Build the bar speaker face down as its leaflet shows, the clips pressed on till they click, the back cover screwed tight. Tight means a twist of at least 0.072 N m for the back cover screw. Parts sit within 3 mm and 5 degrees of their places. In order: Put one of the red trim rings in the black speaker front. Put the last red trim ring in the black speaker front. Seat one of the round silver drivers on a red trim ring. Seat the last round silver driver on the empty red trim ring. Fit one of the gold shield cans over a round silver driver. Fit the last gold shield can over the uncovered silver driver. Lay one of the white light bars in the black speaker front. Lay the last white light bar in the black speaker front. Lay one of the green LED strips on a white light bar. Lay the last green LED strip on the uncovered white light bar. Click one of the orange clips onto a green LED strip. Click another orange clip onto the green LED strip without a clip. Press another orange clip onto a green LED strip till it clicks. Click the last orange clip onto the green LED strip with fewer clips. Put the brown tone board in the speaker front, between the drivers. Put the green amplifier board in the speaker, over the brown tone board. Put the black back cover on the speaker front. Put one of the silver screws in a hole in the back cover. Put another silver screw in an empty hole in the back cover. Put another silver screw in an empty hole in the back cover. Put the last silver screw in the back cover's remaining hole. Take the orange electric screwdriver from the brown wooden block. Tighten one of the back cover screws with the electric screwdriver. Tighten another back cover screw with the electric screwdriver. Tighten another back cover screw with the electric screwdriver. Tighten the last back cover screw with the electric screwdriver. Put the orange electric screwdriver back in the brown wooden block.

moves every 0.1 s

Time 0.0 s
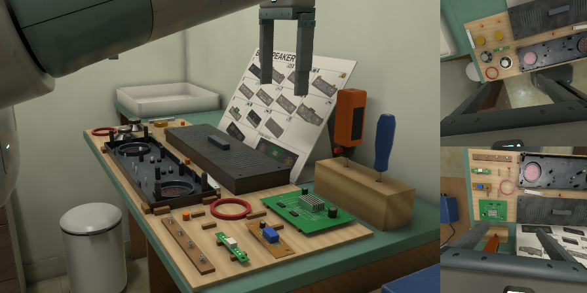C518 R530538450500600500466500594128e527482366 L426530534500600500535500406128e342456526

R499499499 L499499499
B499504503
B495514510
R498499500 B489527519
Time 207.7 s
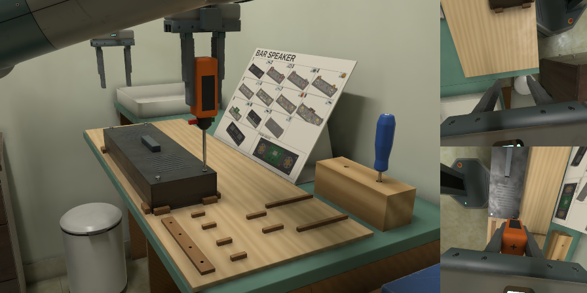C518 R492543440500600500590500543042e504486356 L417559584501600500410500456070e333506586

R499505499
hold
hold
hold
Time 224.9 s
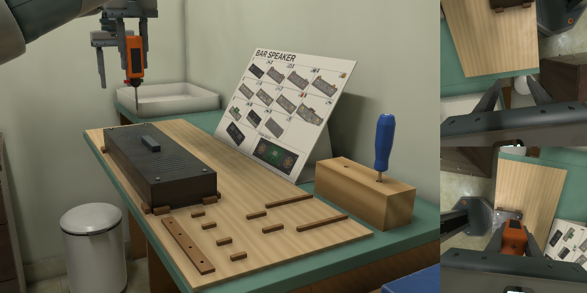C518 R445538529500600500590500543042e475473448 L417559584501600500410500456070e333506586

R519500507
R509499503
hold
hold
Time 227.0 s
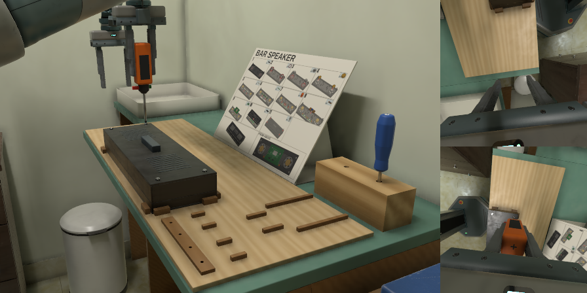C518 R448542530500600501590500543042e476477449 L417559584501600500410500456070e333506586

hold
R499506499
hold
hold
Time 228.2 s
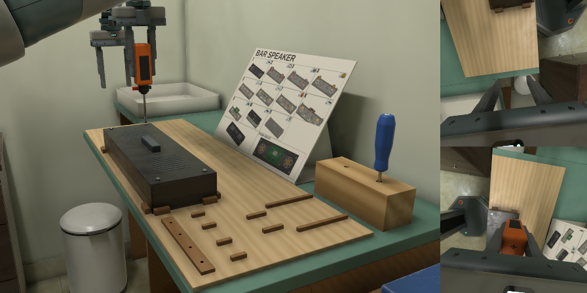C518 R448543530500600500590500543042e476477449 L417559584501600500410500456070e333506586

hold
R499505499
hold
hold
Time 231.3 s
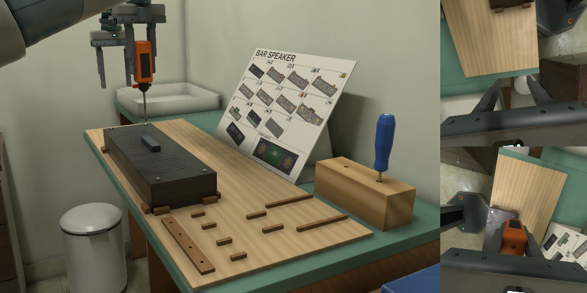C518 R448541530500600501586500551042e476476449 L417559584501600500410500456070e333506586

R509475490500510500500
R522474478500510500500
R535481466e523490467
R546491456e532496457
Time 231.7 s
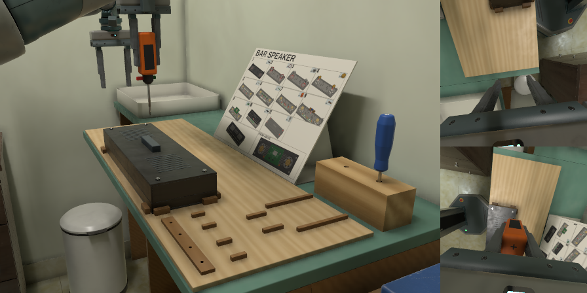C518 R454535526500600501590500544042e479473443 L417559584501600500410500456070e333506586

R552496451e534499452
R553498449
R553499449
R553499449
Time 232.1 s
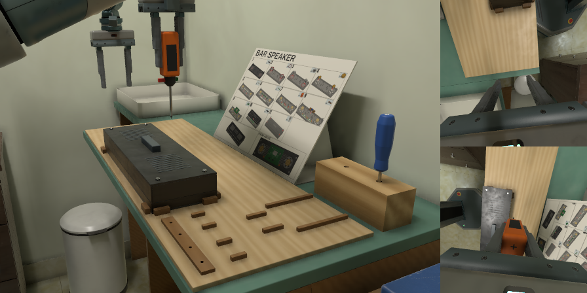C518 R470534510500600501590500543042e490473427 L417559584501600500410500456070e332506586

R553499448
R554500448
R554500449
R554500449e518508451
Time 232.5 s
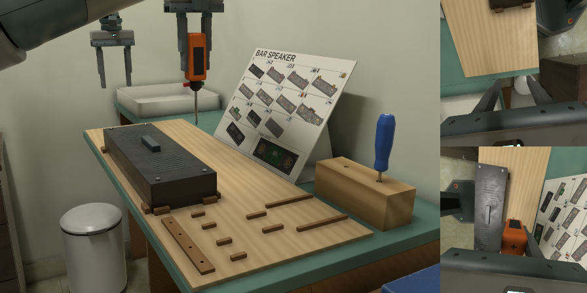C518 R487535494499600501590500543042e499475409 L417559584501600500410500456070e332506586

R553499449e515507452
R553499448e513507452
R553499448e511509454
R554500449e509510456
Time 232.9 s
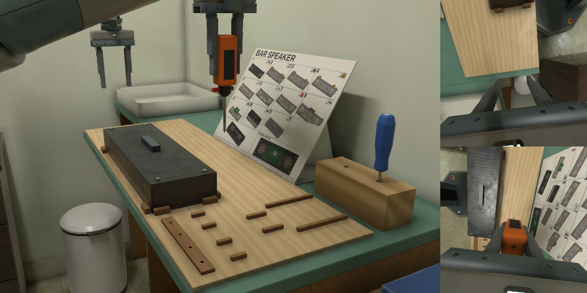C518 R504535479499600501590500543042e503478393 L417559584501600500410500456070e332506586

R554500449
R555500450
R556499452
R558500455
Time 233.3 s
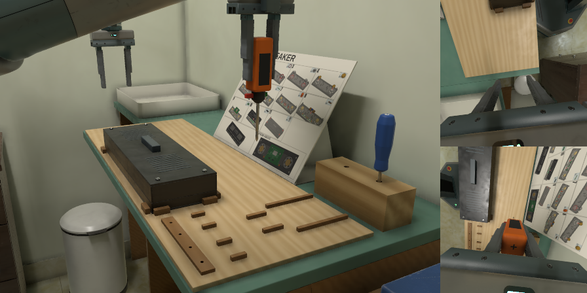C518 R522536463499600501590500543042e505481380 L417559584501600500410500456070e332506586

R560500458
R563500463
R565500467
R565501472e502504511
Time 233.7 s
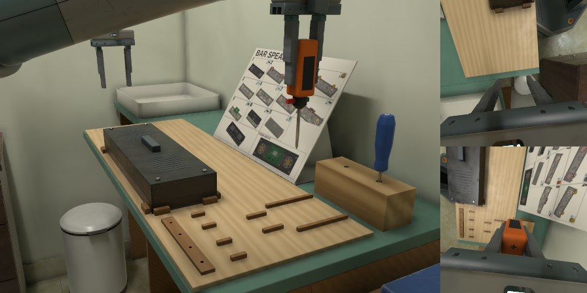C518 R542536451499600501590501543042e506484375 L417559584501600500410500456070e332506586

R562501477
R553500483
R541499488
R525499493
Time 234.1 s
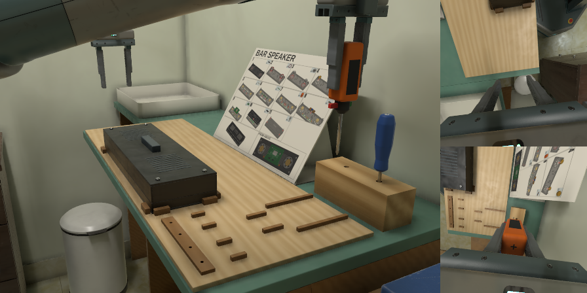C518 R560537445498600501590501543042e506485379 L417559584501600500410500456070e332506586

hold
hold
hold
hold
hold
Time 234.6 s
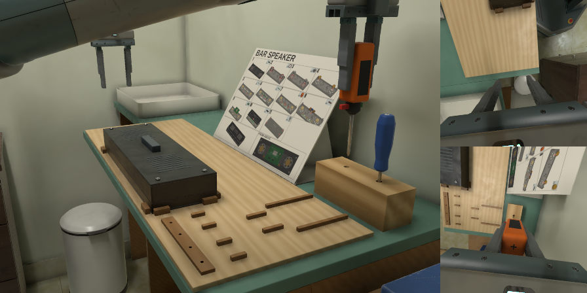C518 R563537444500600501590500543042e506485381 L417559584501600500410500456070e332506586

hold
R498498500
R498497501
hold
hold
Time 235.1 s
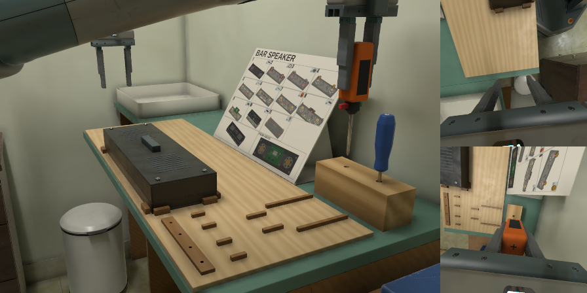C518 R563537444500600501590500543042e506485381 L417559584501600500410500456070e332506586

hold
hold
R499505498
R499513498
R499524498
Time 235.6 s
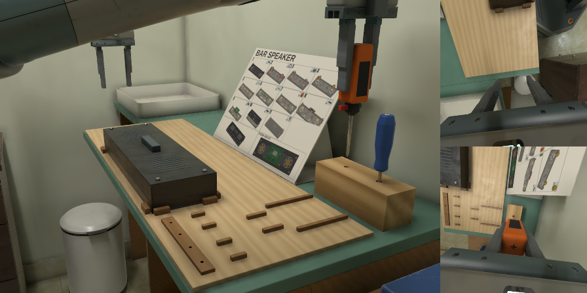C518 R563538444500600501590500543042e507486381 L417559584501600500410500456070e332506586

R500532499
R499538499
R499540499
R499537498
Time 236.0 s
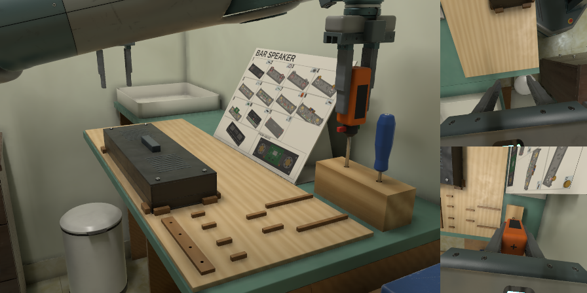C518 R563550444500600500590500543042e508492379 L417559584501600500410500456070e332506586

R499532499
R499521499
R499511499
hold
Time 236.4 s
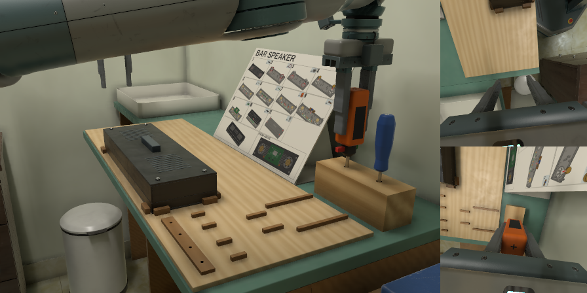C518 R563559444499600501590500543042e509496378 L417559584501600500410500456070e332506586

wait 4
R499499499
hold
hold
R499500499500500500516
hold
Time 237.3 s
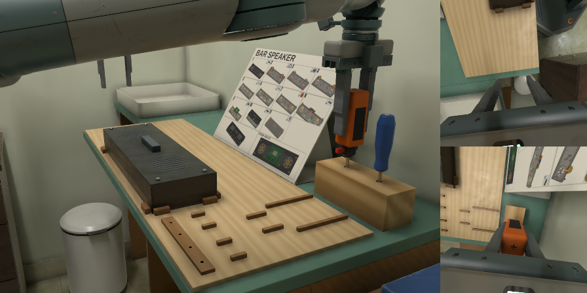C518 R563559444500600501590500543051e509496378 L417559584501600500410500456070e332506586

hold
hold
R499491499
R499475499
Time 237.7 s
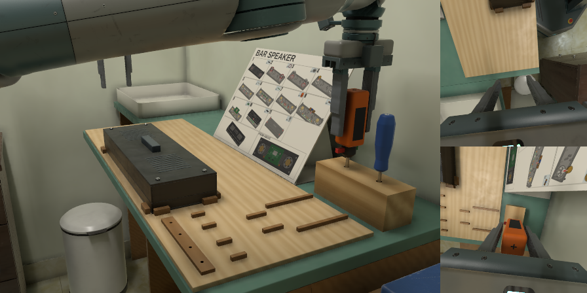C518 R563558444499600501590500543058e509496378 L417559584501600500410500456070e332506586

R499456499
R499441499
R496435497
R491434495
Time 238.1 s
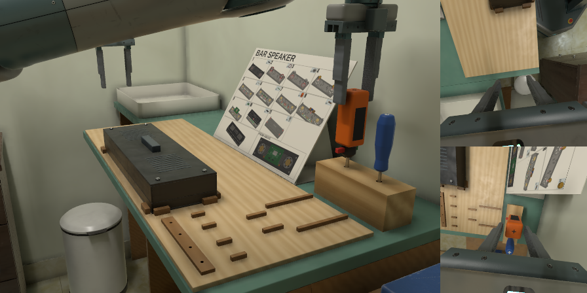C518 R563541444500600501590500543058e507489380 L417559584501600500410500456070e332506586

R480443489e492470492
R466458482
R459474478
R460486479
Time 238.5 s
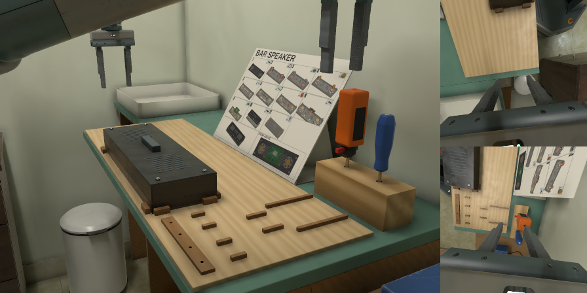C518 R553528439500600501590499543058e505481373 L417559584501600500410500456070e332506586

R470493484
hold
R492498496
hold
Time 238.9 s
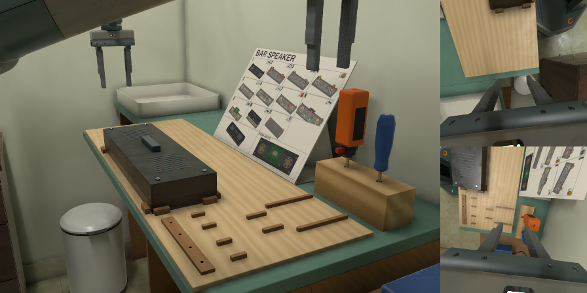C518 R547527436500600501590500543058e504481365 L417559584501600500410500456070e332506586

R498499499
hold
hold
hold
